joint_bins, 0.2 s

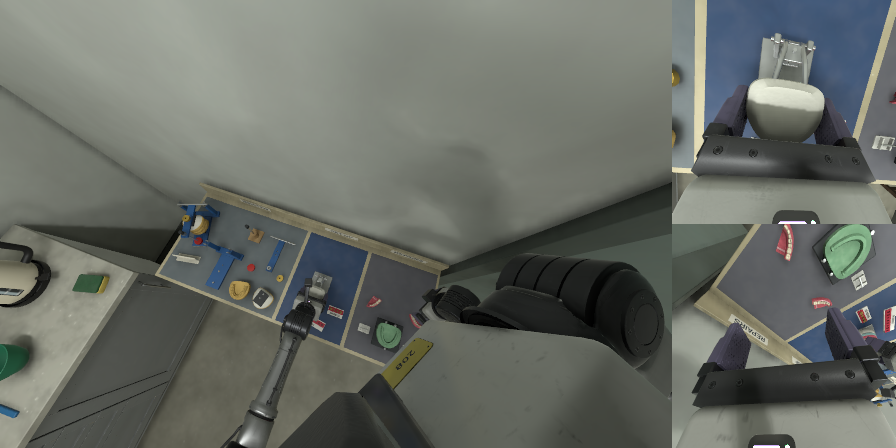R joints -65 10 0 140 4 -74 8, 19 -260 223, 0 0 -100, 0 100 0, 94. L joints 4 20 -62 89 14 -39 0, 291 -3 71, 29 -49 -82, -86 -51 0, 78. Torso joints 689. Base. Camera 202 -36 961, 27 -23 -94, -65 -76 0

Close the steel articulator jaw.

128 128 128 128 128 128 128 255 128 128 128 127 128 129 128 201 128 128 128 128
